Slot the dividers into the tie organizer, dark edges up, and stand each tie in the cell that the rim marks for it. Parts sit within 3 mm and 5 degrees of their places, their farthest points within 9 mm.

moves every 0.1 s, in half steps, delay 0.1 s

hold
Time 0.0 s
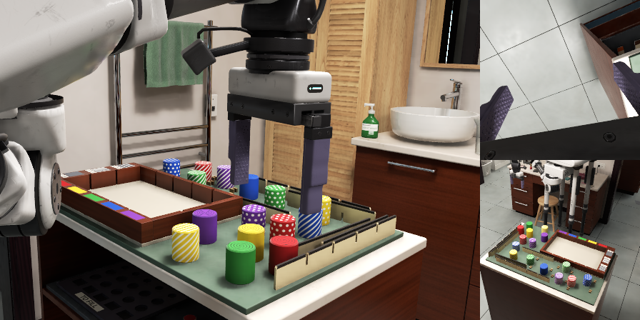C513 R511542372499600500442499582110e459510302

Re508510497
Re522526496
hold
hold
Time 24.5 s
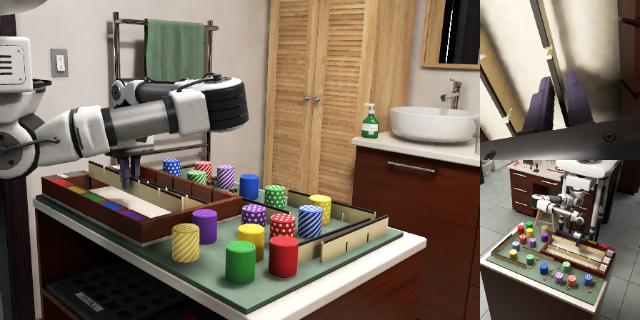C513 R435588537500600499430499429015e494528468

R500500500e500494496
Re500496498
hold
hold
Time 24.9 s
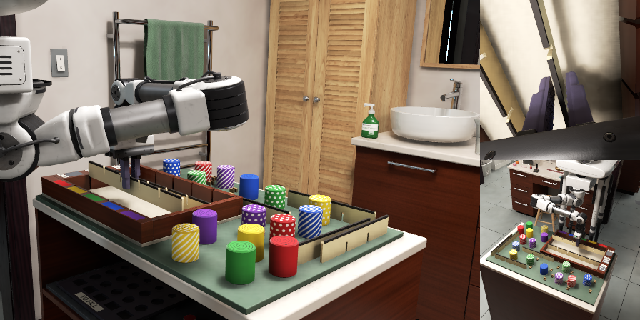C513 R435588537500600500429500429011e494528468

hold
hold
hold
R500508500502500504500
R500514502507500507500
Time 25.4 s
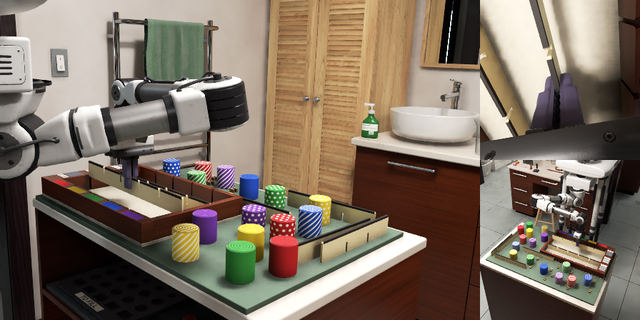C513 R435589537499600500430499429004e494528467

R500514500
R502508498502500502500
R502504498498500498500
R502506498496500496500
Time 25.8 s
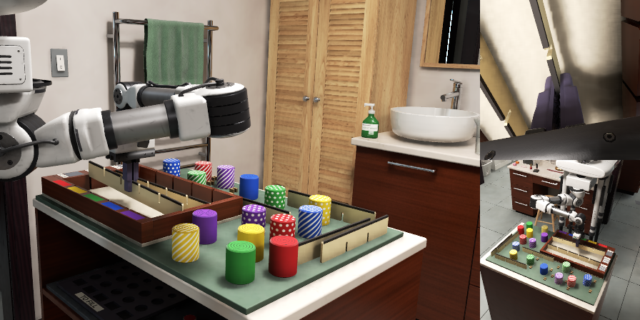C513 R435590537497600502430499429004e495530466

R502514500493500493500
R502518500491500491500
R502522500491500491500e489484529
R502522500491500491500e491488527
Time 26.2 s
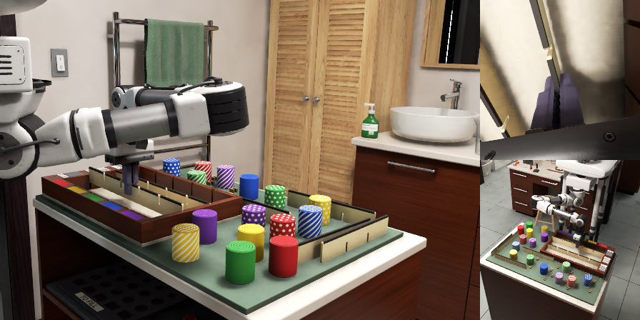C513 R435593537501600498430499429004e494529470

R500520500498500496500
R500516502502500502500
R500516500505500506500
R500516500
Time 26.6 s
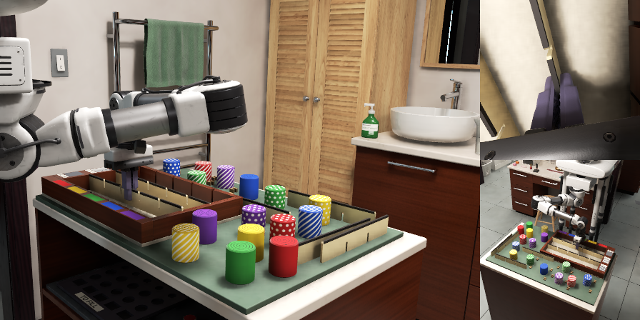C513 R435596537501600497430499429004e494530470

hold
R500508500500500500500
hold
hold
R500500500
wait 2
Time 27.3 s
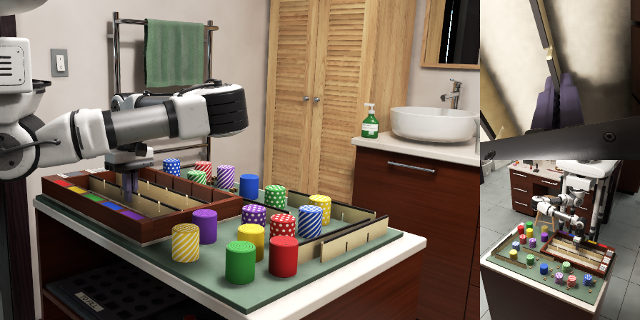C513 R435597537501600498430499429004e494531470

hold
R500500502500500500519
hold
hold
R500502500
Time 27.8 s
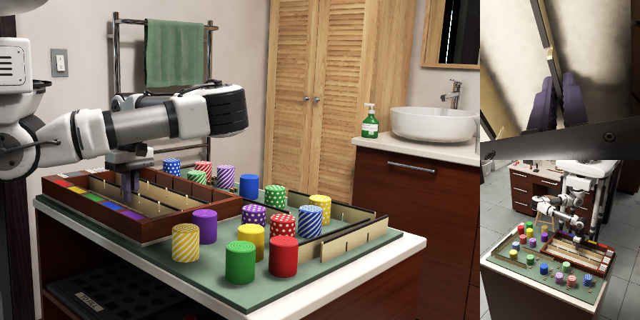C513 R435597537501600498429499429022e494531470

hold
hold
R500492500
R500474500
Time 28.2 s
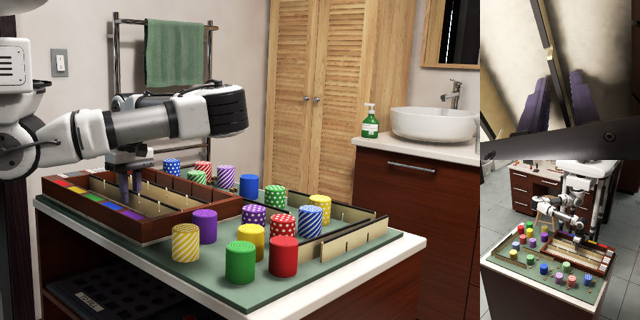C513 R435597537501600498430499429023e494531470

R504448500500500500504
R512420499e496464484
R534414497e499460468
R568436493e505476447
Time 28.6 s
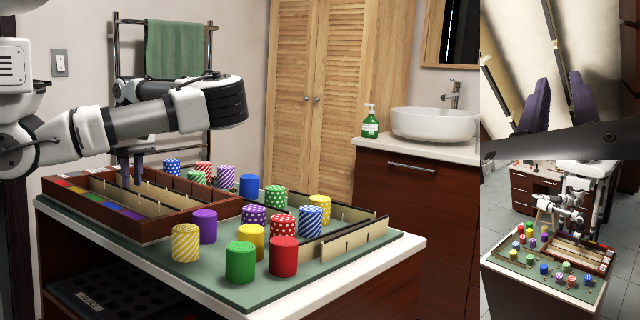C513 R438583537501600498430499429025e494525466

R597464489e512502433
R613486487500498502500e511514429
R615496487
R615502487
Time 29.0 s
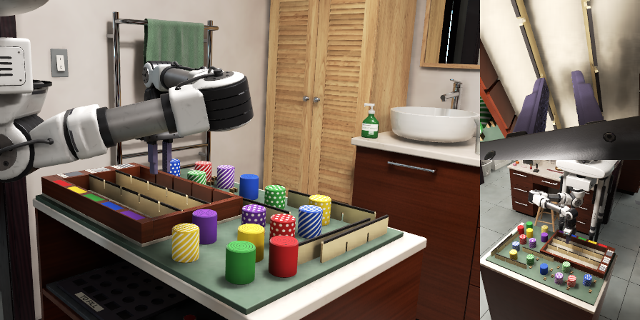C513 R459578535499600499430499428027e496526452

R615502489
R615502489502498500500e502512458
R615500487e501508464
R615502487e500506476
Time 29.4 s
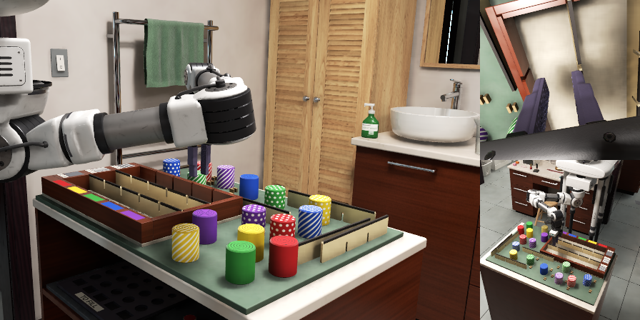C513 R483578533499600500431499428027e496530444

R613508489
R611520489
R597532489500498500500
R565542492
